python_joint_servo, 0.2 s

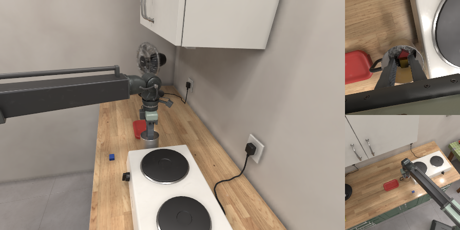R joints -61 335 0 -90 -162, 471 745 95, 1 0 -100, 68 -73 1, 30. Torso joints 761. Camera 882 138 610, -40 79 -48, 87 49 8
arm.servo_j([-1.059, 0.335, -0.007, -1.568, -2.835])
arm.gripper.move(0.030)
torso.move(0.761)

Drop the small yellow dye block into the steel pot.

pass
